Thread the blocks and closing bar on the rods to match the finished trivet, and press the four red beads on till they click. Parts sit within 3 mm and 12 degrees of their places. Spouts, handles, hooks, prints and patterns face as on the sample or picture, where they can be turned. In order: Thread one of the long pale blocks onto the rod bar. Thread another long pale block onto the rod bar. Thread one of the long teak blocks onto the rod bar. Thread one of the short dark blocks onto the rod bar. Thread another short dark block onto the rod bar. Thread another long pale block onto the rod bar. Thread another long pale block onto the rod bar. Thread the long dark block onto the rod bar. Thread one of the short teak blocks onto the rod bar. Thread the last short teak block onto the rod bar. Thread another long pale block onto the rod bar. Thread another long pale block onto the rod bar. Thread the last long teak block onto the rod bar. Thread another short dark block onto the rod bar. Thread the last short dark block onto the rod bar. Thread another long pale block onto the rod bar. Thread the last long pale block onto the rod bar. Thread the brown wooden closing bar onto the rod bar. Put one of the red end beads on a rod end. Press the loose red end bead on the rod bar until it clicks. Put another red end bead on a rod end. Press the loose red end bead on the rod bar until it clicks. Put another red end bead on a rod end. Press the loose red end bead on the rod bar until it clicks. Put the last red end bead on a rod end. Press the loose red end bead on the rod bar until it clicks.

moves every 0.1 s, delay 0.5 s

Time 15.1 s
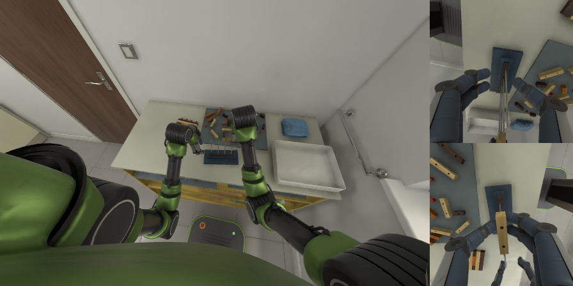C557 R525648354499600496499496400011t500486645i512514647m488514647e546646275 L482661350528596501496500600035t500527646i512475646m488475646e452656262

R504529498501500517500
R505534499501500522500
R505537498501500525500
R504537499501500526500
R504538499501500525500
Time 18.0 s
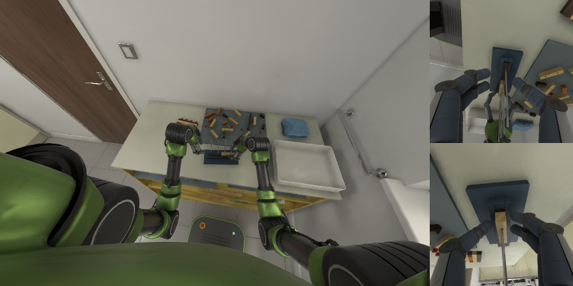C557 R526686354458591497501497400032t500475646i512524647m488524647e557654254 L482661350528596501496500600035t500527646i512475646m488475646e452656262

R501481498500501500500 L502507520500490501500
R509475492500503498500 L505513536500483502500
R520475484500506495500 L507518549499477502500
R535477473500509491500 L509522557499473502500
R546478464499512488500 L511523560500470503500
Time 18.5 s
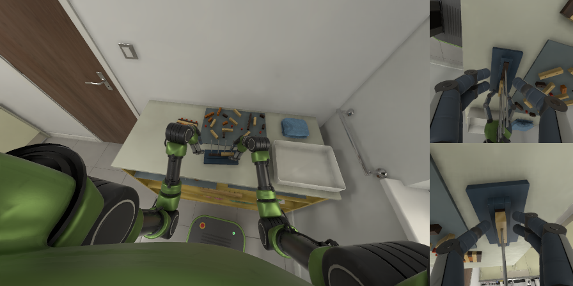C557 R526685354458591497501497400034t500474646i512525647m488525647e557654254 L482661351528596502494500600035t500527646i512475646m488475646e452656263

R552479457498514487500 L513523560500469503500
R554479455498516486500 L515522561500468503500
R555479455497516485500 L516523561499467503500
R555479455497515485500 L517523561499467503500
